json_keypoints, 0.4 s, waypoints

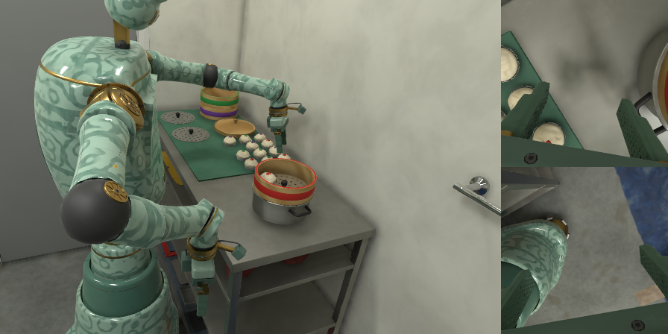R 239 -380 893, -1 0 -100, 1 -100 0, 110. L 579 195 1009, 20 -11 -97, -44 -90 1, 72. Base. Camera 176 -1009 1579, 21 86 -47, 98 -18 10
{"right": {"points": [239.8, -379.5, 1012.5, 238.3, -314.9, 892.3, 239.4, -444.9, 892.8]}, "left": {"points": [554.4, 207.3, 1125.4, 558.5, 153.4, 1008.9, 598.5, 235.8, 1008.2]}, "base": [0.0, 0.0, 0.000]}

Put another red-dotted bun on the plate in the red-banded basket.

{"right": {"points": [239.8, -379.6, 1012.4, 238.3, -315.0, 892.1, 239.4, -445.0, 892.6]}, "left": {"points": [600.8, 336.2, 1047.7, 620.7, 275.9, 936.1, 660.6, 358.3, 936.3]}, "base": [0.1, -0.2, 0.000]}
